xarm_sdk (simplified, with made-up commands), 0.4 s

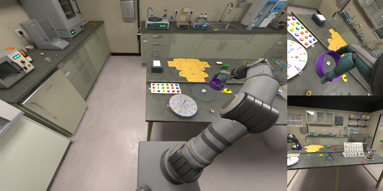R 485 -322 265, 3 1 -100, 100 0 3, 81, tips 12 -11 103, 17 82 105, 3 83 106. Base. Head 0 50. Camera 17 159 688, 64 0 -77, 0 -100 0
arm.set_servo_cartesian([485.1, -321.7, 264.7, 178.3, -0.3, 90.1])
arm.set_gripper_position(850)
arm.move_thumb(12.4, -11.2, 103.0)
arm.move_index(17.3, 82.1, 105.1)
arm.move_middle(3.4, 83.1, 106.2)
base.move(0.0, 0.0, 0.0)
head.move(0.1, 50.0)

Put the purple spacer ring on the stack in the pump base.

arm.set_servo_cartesian([485.2, -321.8, 265.4, 178.3, -0.3, 90.1])
arm.set_gripper_position(698)
arm.move_thumb(12.8, 8.7, 106.9)
arm.move_index(16.5, 64.9, 106.4)
arm.move_middle(4.1, 78.2, 106.3)
base.move(-0.3, -20.2, 0.0)
